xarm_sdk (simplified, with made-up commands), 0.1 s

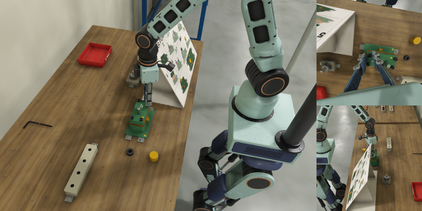R 423 -4 101, 0 0 -100, -39 92 0, 21. Base. Camera 254 703 822, 12 -68 -72, -98 -21 3
arm.set_servo_cartesian([422.7, -4.5, 100.5, -180.0, 0.0, -156.7])
arm.set_gripper_position(128)
base.move(0.0, 0.0, 0.0)

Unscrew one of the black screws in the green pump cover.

arm.set_servo_cartesian([422.6, -4.5, 100.8, -179.5, 0.1, -156.7])
arm.set_gripper_position(0)
base.move(-0.1, -0.2, 0.0)
